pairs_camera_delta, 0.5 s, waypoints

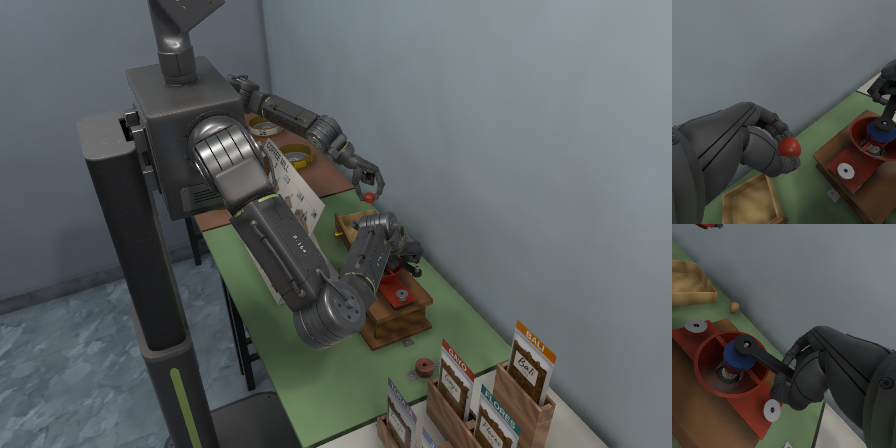R 155 96 1361, -1 75 66, 77 -42 48, 5, tips 15 26 90, 15 49 92, 6 37 53, -8 34 48, -18 34 44. L 87 -73 1489, 12 97 22, -98 16 -14, 23, tips 13 -20 104, 20 -56 105, 6 -56 105, -9 -36 47, -18 -35 43. Base. Camera 1058, -5 -82 -57

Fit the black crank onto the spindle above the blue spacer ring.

R: position x=+1 y=+9 z=+5 rotation rx=+0.0 ry=-0.4 rz=-0.2 grip=-5 thumb thumb_x=+0 thumb_y=+7 thumb_z=-2 index index_x=+1 index_y=-7 index_z=-4 middle middle_x=+0 middle_y=+0 middle_z=+0 ring ring_x=+0 ring_y=+0 ring_z=+0 little little_x=+0 little_y=+0 little_z=+0 | L: position x=+0 y=+0 z=+0 grip=-15 thumb thumb_x=+1 thumb_y=-9 thumb_z=-2 index index_x=+0 index_y=+3 index_z=-1 middle middle_x=+0 middle_y=+5 middle_z=-2 ring ring_x=+0 ring_y=+0 ring_z=+0 little little_x=+0 little_y=+0 little_z=+0 | base forward=+0 left=+0 turn_left=+0.0
